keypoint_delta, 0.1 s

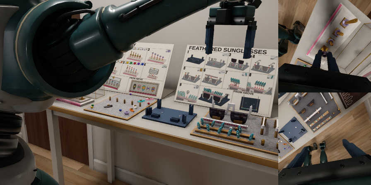R 248 80 680, 0 100 0, 61 0 -79, 110. L -298 311 1107, 0 100 0, 21 0 98, 19. Base. Camera 376, 0 28 96, 100 -1 0

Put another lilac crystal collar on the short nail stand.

R500500500 L500522500498500492502500508 B500500500
